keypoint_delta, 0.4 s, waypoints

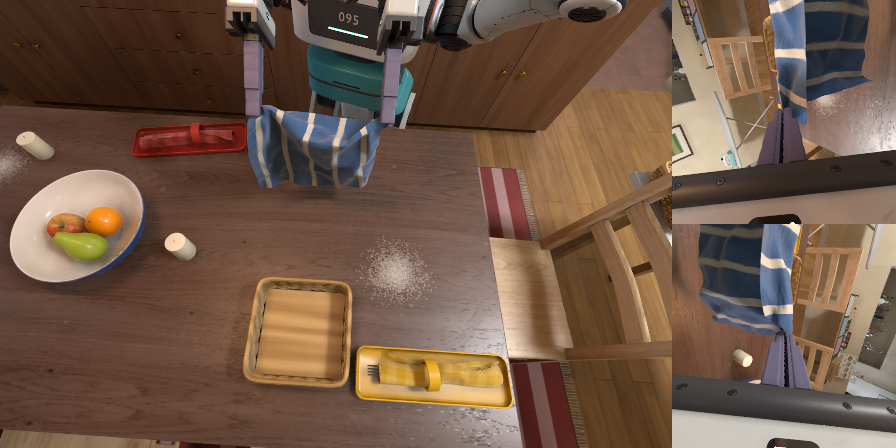R -140 420 424, -4 61 -79, -4 -79 -61, 2. L 99 421 411, -4 62 -78, 4 79 62, 2. Base. Camera 754, 2 90 43, 100 -2 0

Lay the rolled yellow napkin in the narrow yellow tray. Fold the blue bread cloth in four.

R500499499501499499501506504 L500500499500497499500504504
